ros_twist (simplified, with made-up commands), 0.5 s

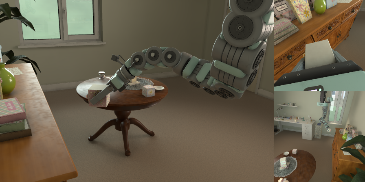R 553 -392 850, 75 -9 -66, -11 -99 0, 81. Base. Camera 410 626 1233, -3 -94 -33, -100 2 3

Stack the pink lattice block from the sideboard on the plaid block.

twist: {linear: {x: 0.000, y: 0.000, z: 0.000}, angular: {x: 0.00, y: 0.00, z: 0.00}}
gripper: {position: 0.075}
cmd_vel: {linear: {x: 0.050, y: -0.266}, angular: {z: -0.090}}
